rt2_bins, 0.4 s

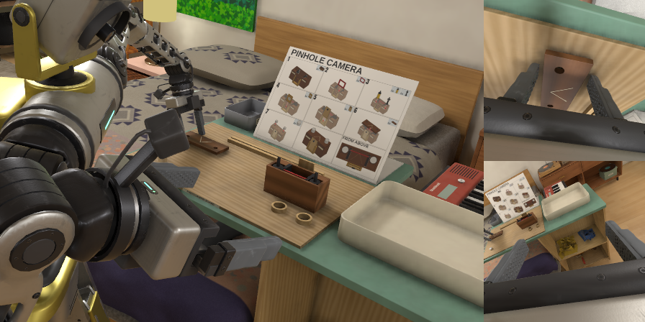R 291 -366 410, 68 66 -33, 65 -74 -15, 110. L 224 667 28, 27 -23 -94, 64 77 0, 69. Base. Camera 271 -811 684, 6 89 -44, 100 -3 9

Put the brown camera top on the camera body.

0 128 128 128 128 128 128 0 128 128 133 128 128 128 150 128 128 128
